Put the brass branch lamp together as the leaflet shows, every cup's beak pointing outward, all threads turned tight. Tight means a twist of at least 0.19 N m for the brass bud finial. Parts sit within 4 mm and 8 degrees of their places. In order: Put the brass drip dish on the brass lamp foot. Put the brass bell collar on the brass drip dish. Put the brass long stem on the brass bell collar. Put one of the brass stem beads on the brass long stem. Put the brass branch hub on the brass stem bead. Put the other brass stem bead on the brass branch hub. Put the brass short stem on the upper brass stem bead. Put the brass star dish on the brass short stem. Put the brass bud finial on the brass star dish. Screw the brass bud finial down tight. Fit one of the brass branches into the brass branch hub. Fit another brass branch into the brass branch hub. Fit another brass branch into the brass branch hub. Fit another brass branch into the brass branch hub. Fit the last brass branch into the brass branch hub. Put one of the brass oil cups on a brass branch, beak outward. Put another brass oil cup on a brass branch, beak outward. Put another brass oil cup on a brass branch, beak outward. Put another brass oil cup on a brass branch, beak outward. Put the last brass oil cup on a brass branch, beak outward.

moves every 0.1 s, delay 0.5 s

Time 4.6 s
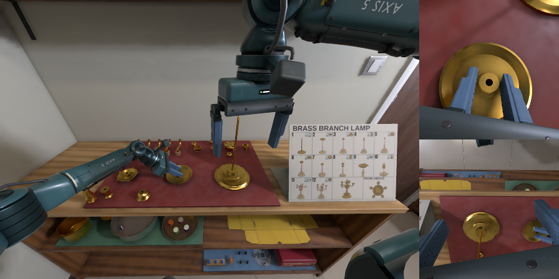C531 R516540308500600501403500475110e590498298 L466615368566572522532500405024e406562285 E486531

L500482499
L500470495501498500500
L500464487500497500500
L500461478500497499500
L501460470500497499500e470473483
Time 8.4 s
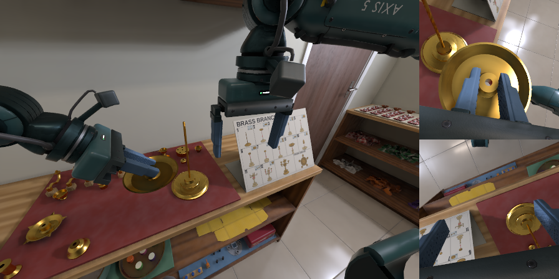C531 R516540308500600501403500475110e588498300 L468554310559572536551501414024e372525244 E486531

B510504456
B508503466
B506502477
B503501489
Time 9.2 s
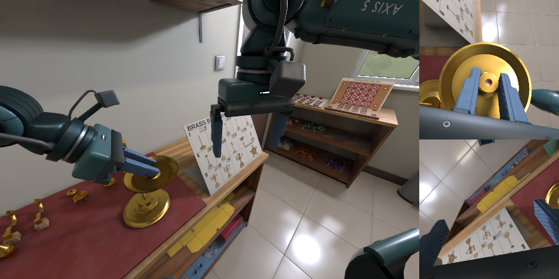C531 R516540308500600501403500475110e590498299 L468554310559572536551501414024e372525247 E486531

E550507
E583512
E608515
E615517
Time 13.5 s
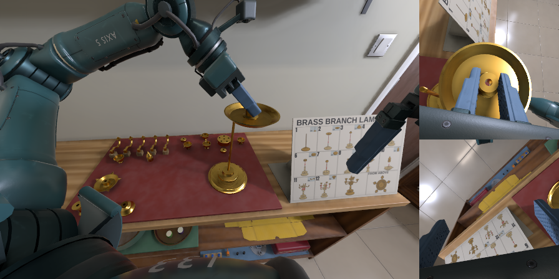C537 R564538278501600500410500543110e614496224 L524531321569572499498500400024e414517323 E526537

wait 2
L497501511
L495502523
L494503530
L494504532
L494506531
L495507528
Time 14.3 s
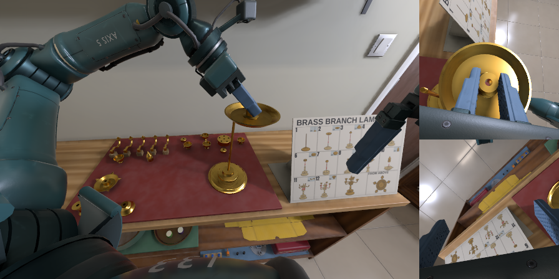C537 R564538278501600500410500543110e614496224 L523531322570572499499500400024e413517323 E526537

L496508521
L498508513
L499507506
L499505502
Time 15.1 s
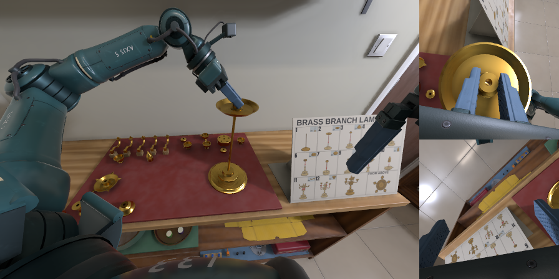C537 R564538278501600500410500543110e614496224 L520537343570572499498500400024e412523324 E526537

hold
L500500500500500500500
hold
hold
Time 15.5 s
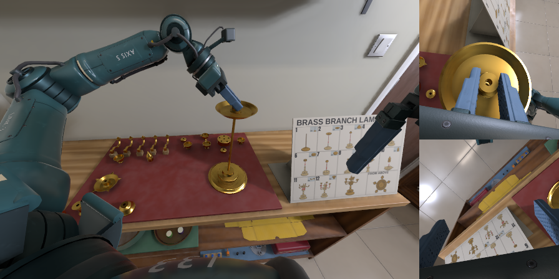C537 R564538278501600500410500543110e614496224 L520539343570572499499500400024e412524324 E526537

L501503499
L502507499
L502508499
L501506499
L498505499
L497505499
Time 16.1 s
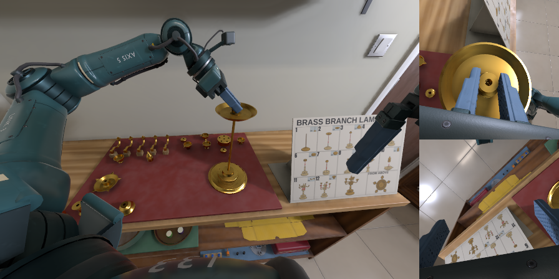C537 R564538278501600500410500543110e614496224 L520541343569572499499500400024e412525324 E526537

L498505499
L500506500
L501500499
L501498499
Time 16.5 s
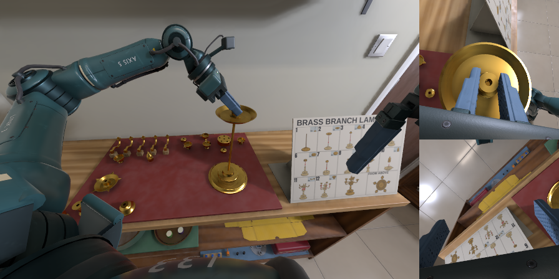C537 R564538278501600500410500543110e614496224 L520543343570572500499501400024e411526324 E526537

hold
hold
L500516499e498503499
L500535499e493510498
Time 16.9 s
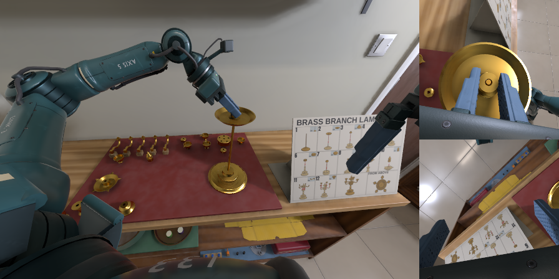C537 R564538278501600500410500543110e614496224 L519544343569572499499500400024e411526324 E526537

L500547499e494516499
L500551499e494516499
L500552499
L500552499
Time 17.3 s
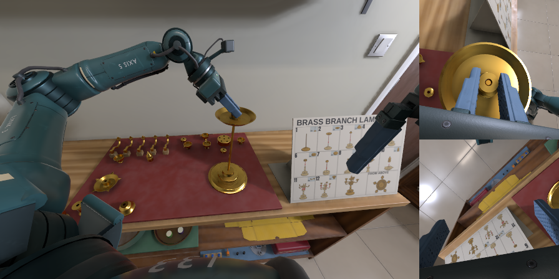C537 R564538278501600500410500543110e614496224 L519545343569572499499500400024e411526324 E526537

L500552499
L500552499
L500553499
L500550499
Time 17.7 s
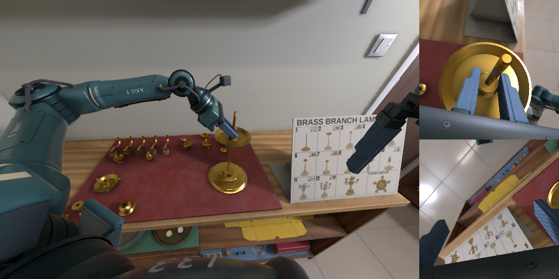C537 R564538278501600500410500543110e614496224 L519569343569572499499500400024e408534324 E526537

L499535499499501500500
L499518499
L500507499
Le501497501
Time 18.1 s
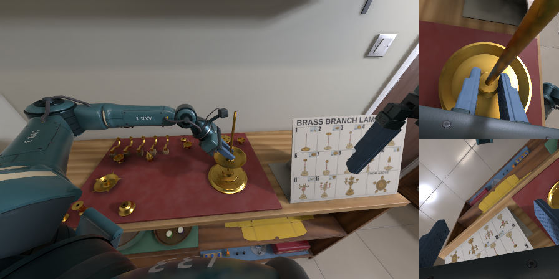C537 R564538278501600500410500543110e614496224 L519590343569572500499501400024e408540324 E526537

hold
hold
L500502499499500501517
hold
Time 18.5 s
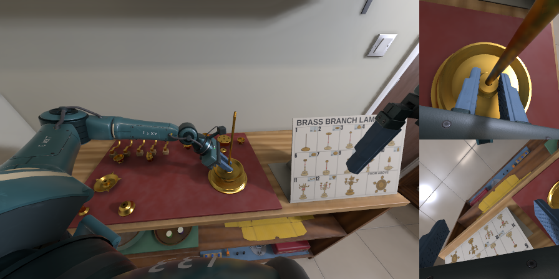C537 R564538278501600500410500543110e614496224 L519603343570572499498500400024e410546325 E526537

hold
hold
hold
hold
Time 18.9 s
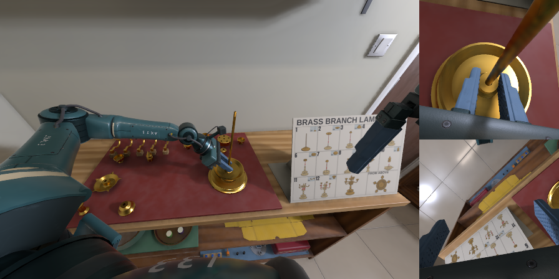C537 R564537278501600500410500543110e614496224 L519603343569572499498500400025e410545325 E526537

L494495500
L487491500
L483489500
L481488500
L480487500
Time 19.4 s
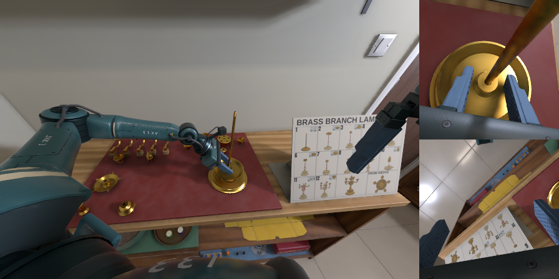C537 R564537278501600500410500543110e614496224 L519603343569572499498500400041e410545325 E526537

L476488499500501500528
L467490494500504500500
L457493490500507501500
L453497485500509501500
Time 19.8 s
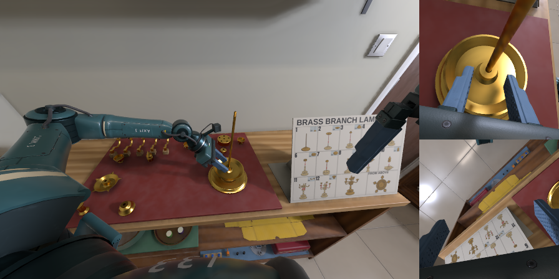C537 R564537278501600500410500543110e614496224 L512599343569572499498500400041e404544321 E526537

L452502481500509501500
L452505479500509502500
L452507478500509502500
L453508478499509500500
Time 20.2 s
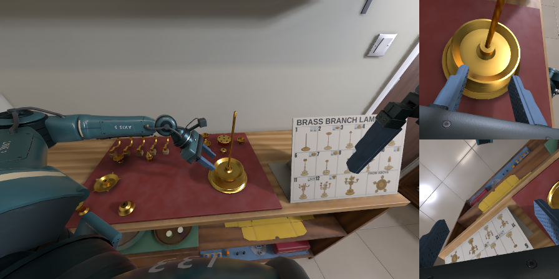C537 R564537278501600500410500543110e614496224 L498594341568573495493500400061e392543311 E526537

L453508478499508500500
L453508479500508500500e485497461
Re500502500 L453508478499507499500e488499461
L453508478499506499500e491498463
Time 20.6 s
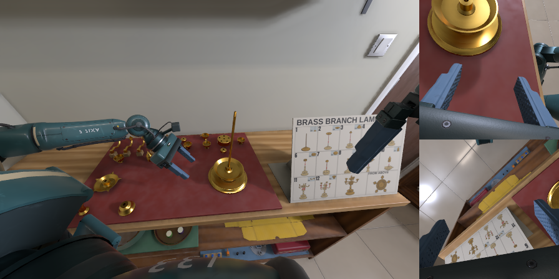C537 R564537278501600500410500543110e614496224 L476595332566574487480501402069e380541294 E526537

L453508479499506499500e493496464
L453509479499506499500e496496469
L455508480499506499500e497496471
L463507483499504500500e499496479
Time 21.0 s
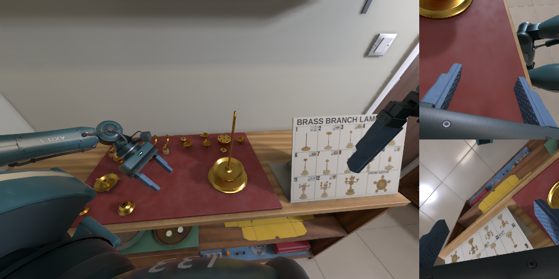C537 R564537278501600500410500543110e614495224 L458598324564574480469501405069e375539281 E526537

L473505488500503500500e500499486
L486503494
hold
L499501500
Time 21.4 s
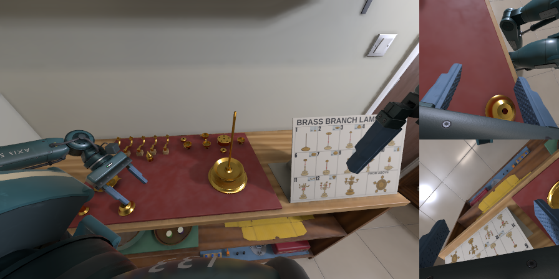C537 R564538278501600500410500543110e614496224 L435602313564572473460500408069e372538262 E526537

hold
L500502500
L501510501
L501519501
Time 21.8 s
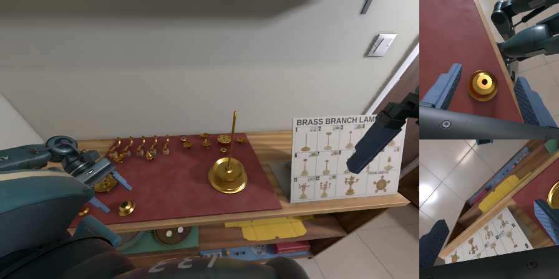C537 R564537278501600500410500543110e614496224 L427603310563572471458501409069e372538257 E526537

L502522500
L504521499500500501500
L504518499
L503514499
L502507499
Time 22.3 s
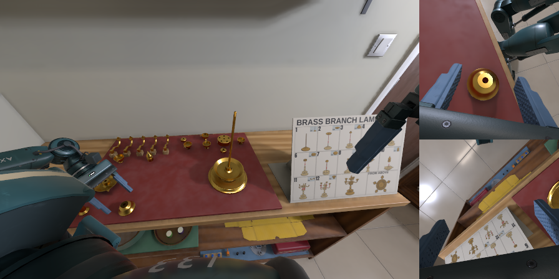C537 R564537278501600500410500543110e614496224 L427608310563572471458500409069e372538260 E526537

L501502499500500500500
L500502499
hold
L500502499499500500460
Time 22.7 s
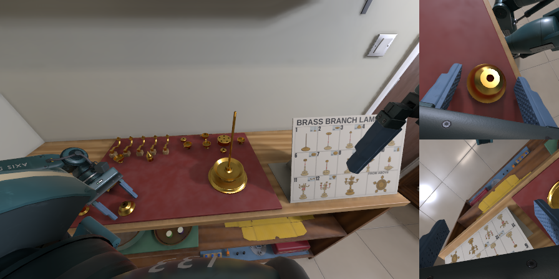C537 R564537278501600500410500543110e614496224 L429616310563572471458500409068e372539264 E526537

L500502499499500500460
L500502499500500501460
L500502499500500501460
L500502499499500500490
L500502499499500500490
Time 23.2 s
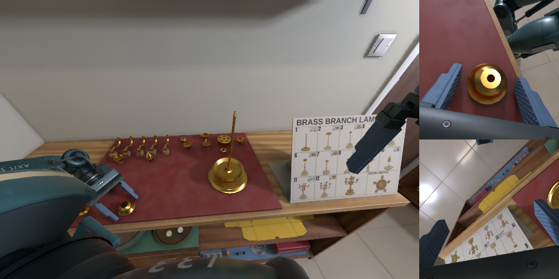C537 R564538278501600500410500543110e614496224 L429616310563572471458500409068e372539264 E526537

L500502499500500501490
hold
hold
hold
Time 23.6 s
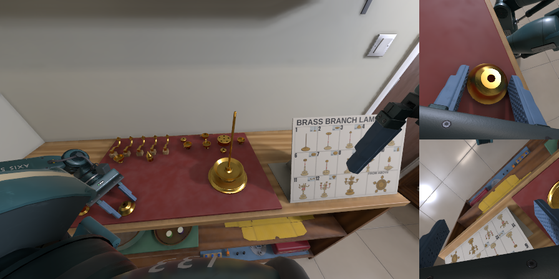C537 R564538278501600500410500543110e614496224 L429616310563572471458500409052e372539264 E526537

hold
L500493499
L501484499
L509473502e500501493
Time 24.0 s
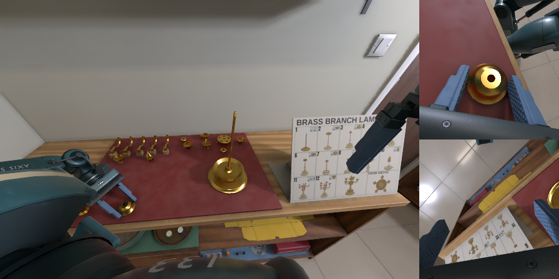C537 R564538278501600500410500543110e614496224 L429616310563572471458500409051e372539264 E526537

L517465505
L526461508
L532461509
L536462510
L537463511499500499500
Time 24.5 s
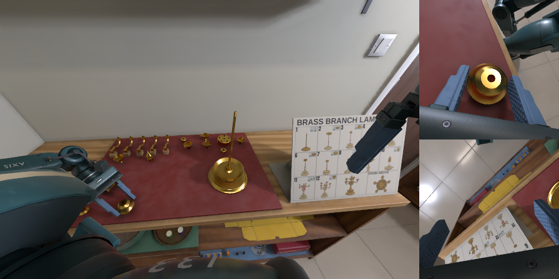C537 R564537278501600500410500543110e614496224 L431610310562573471458500409051e372538261 E526537

L537463511
L538464512
L538465511
L538465511
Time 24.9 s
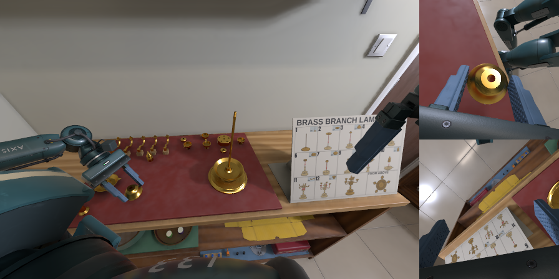C537 R564538278501600500410500543110e614496224 L444593314562573471458500409051e372538265 E526537

L538465512
L538465512500500500500
L539465512
L539465512
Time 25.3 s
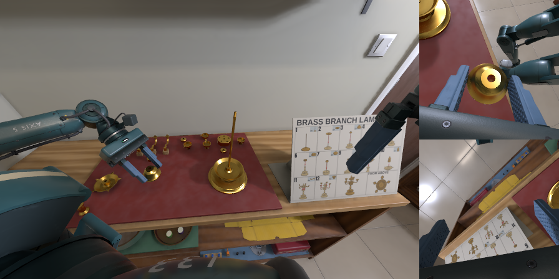C537 R564538278501600500410500543110e614496224 L461577319563572470458499409051e375539280 E526537

L538465512501500500500e530490539
L538465512e532484536
L539465512e534483533
L537467511
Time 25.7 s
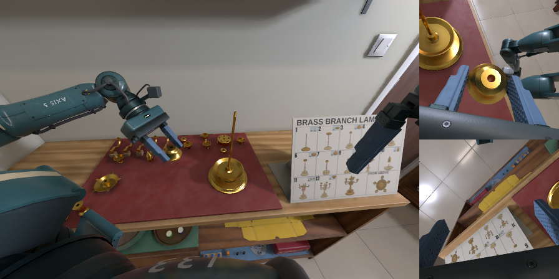C537 R564538278501600500410500543110e614496224 L479561324563572470458499409051e383539299 E526537

L530473509
L522479507
L512489504
hold
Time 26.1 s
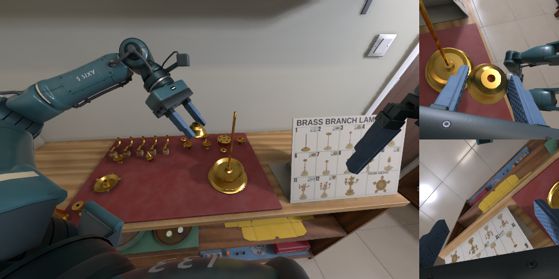C537 R564538278501600500410500543110e614496224 L494548328562573470458499409051e393535312 E526537

hold
L499499500
hold
hold
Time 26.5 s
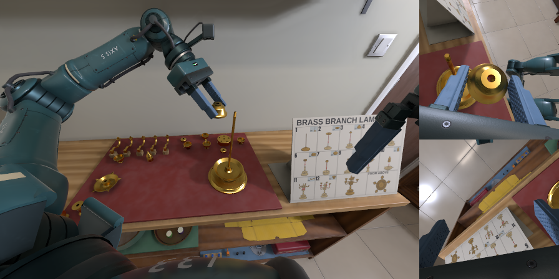C537 R564538278501600500410500543110e614496224 L506537332562572470457499409051e408529323 E526537

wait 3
L506500506
L513501511
L517502514
L518502515
L518502515
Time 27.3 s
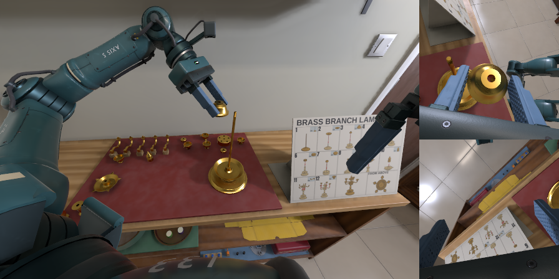C537 R564538278501600500410500543110e614496224 L506537332563572470458500409051e408529323 E526537

L516503514
L512503510
L508503506
L503504503
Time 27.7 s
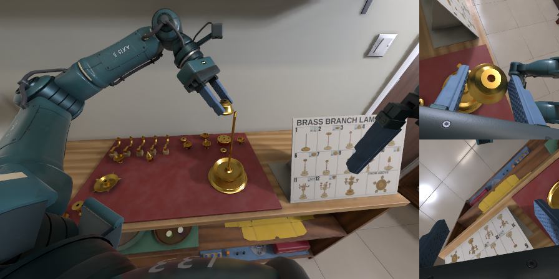C537 R564538278501600500410500543110e614496224 L512538337562572470457499409051e414529327 E526537

L501504501
L500504500
L500504499
L499504499
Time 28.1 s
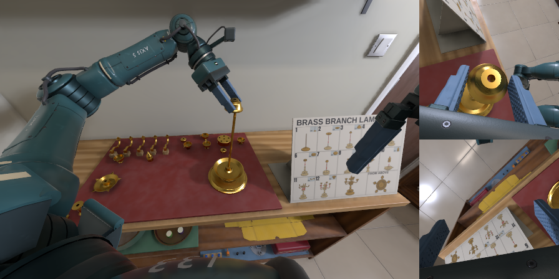C537 R564538278501600500410500543110e614496224 L518539342563572470458499409051e420529329 E526537

L499503500
hold
L500500500
hold
